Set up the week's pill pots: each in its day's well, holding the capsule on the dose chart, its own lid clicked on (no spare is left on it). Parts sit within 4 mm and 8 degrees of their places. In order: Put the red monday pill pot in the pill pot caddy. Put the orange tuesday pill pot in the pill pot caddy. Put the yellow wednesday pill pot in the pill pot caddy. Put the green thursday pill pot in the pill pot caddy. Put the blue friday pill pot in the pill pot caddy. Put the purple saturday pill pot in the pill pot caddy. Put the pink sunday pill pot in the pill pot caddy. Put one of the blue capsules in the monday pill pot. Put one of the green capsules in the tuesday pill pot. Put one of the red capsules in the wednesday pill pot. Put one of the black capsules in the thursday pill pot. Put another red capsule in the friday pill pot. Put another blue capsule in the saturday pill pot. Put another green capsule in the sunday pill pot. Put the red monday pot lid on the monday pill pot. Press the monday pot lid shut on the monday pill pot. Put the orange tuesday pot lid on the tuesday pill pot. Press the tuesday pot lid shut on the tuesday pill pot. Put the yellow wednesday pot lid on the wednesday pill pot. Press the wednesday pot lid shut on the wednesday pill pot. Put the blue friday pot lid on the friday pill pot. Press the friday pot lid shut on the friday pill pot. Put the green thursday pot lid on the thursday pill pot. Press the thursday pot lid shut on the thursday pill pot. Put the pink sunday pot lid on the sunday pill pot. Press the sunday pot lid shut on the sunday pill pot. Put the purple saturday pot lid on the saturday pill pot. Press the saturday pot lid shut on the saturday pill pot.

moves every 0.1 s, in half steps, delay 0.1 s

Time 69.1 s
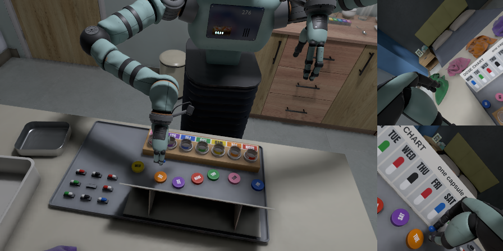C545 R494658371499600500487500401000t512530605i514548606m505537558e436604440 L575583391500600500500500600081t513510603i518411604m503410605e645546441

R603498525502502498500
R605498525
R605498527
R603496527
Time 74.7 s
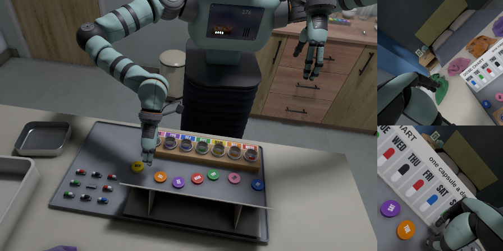C545 R481658371500600500486500401011t512522605i513556605m505537562e431603446 L575583391500600500500500600081t513510603i518411604m503410605e645546441

R395502481
R395502481
R397502481
R397502481
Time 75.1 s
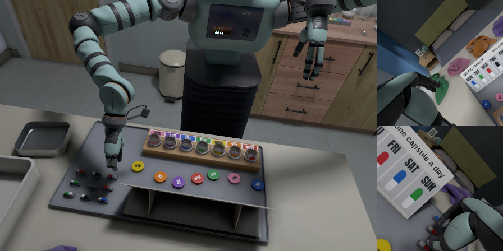C545 R457659366500600500485500401011t512522605i513556605m505537562e425599453 L575583391500600500500500600081t513510603i518411604m503410605e645546441

R397504481
R403508483
R426510486
R454512491
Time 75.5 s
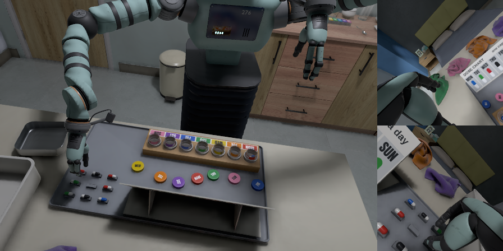C545 R434661361501600500485500401011t512522605i513556605m505537562e424599455 L575583391500600500500500600081t513510603i518411604m503410605e645546441

R480506499
R496498502
hold
hold
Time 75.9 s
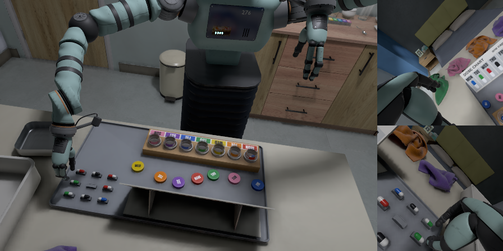C545 R427663360500600500485500401011t512522605i513556605m505537562e424600454 L575583391500600500500500600081t513510603i518411604m503410605e645546441

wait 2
R506496502
hold
R506494502
R504494502
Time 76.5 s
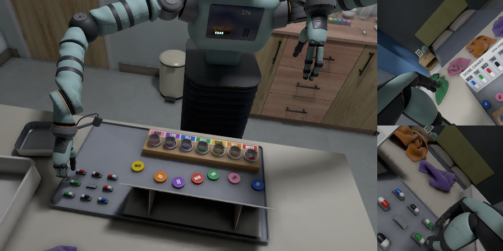C545 R427663360500600500485500401011t512522605i513556605m505537562e424600454 L575583391500600500500500600081t513510603i518411604m503410605e645546441

hold
hold
R502520504500496500500
R502542506500494500500t500503500i500498500
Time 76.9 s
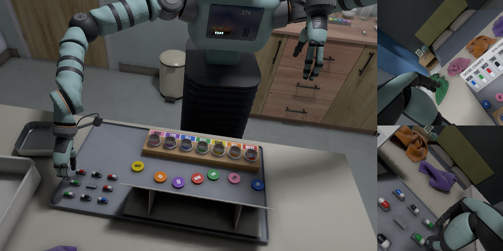C545 R428664360500600500486500401011t512522605i513556605m505537562e424600454 L575583391500600500500500600081t513510603i518411604m503410605e645546441

R502542506t500504499
R502532504t501506499i501497500m500500498
R502522502t500505500i500496500m500500501
R502512502i500496500m500500501
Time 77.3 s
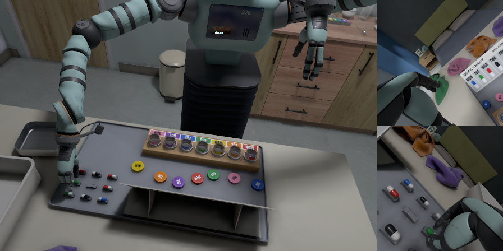C545 R428673360500600500488500401006t513527604i513554605m505537561e426605454 L575583391500600500500500600081t513510603i518411604m503410605e645546441

R502504504t500503500i500496500m500500501
Rt500504500i500496500
Rt500504500i500495500
Rt500502499i500498499
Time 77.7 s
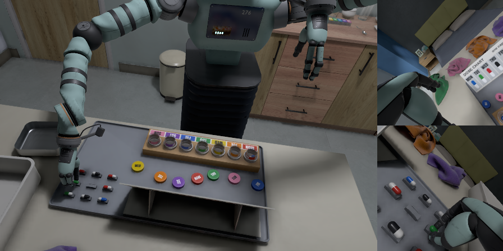C545 R428675360500600500488500401001t513530605i513550606m505537563e426606453 L575583391500600500500500600081t513510603i518411604m503410605e645546441

Rt501503498i501496498m500500498
Rt501505498i501495498m500500497
Ri501495499
Rt500506499m500500497
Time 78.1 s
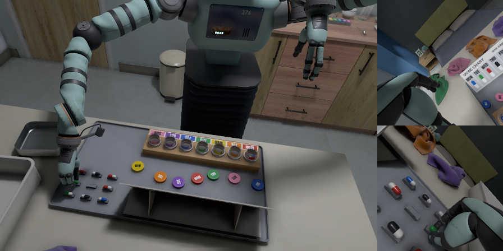C545 R428675360500600500488500401000t513530604i513549605m505537560e426606453 L575583391500600500500500600081t513510603i518411604m503410605e645546441

R502492502
R502476502
R506458504
R524442507
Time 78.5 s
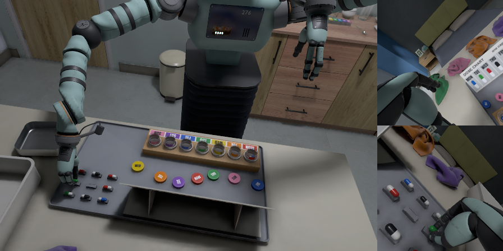C545 R428672360500600500488500401000t513531605i514549606m505537558e426605454 L575583391500600500500500600081t513510603i518411604m503410605e645546441

R542432511e488458508
R567440518
R587458524
R599476525
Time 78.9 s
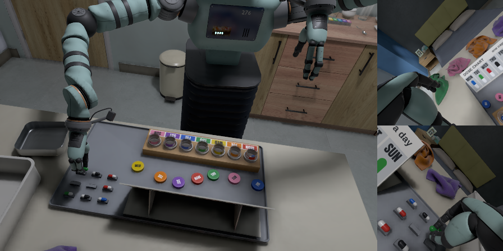C545 R439660363500600500488500401000t513531605i514549606m505537558e423597456 L575583391500600500500500600081t513510603i518411604m503410605e645546441

R603490525
R603494525
R603496527500502500500
R605498527
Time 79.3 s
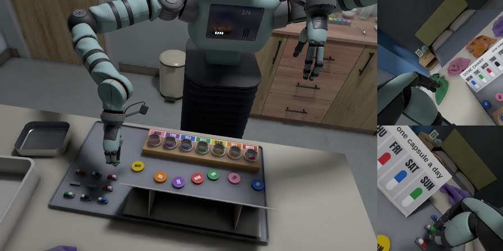C545 R462658369500600500487500401000t513531605i514549606m505537558e424597454 L575583391500600500500500600081t513510603i518411604m503410605e645546441

R605496527
R603496527
R603498527
R603498527e547520453
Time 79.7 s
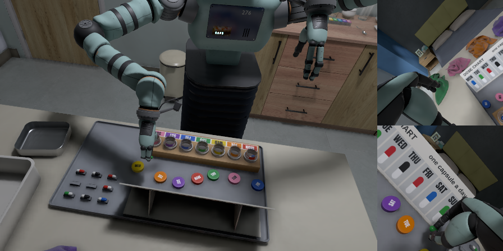C545 R485658374500600500487499401000t513531605i514549606m505537558e430602447 L575583391500600500500500600081t513510603i518411604m503410605e645546441

R603496527
R603496527502500498500
R603496525
R603496525500502500500
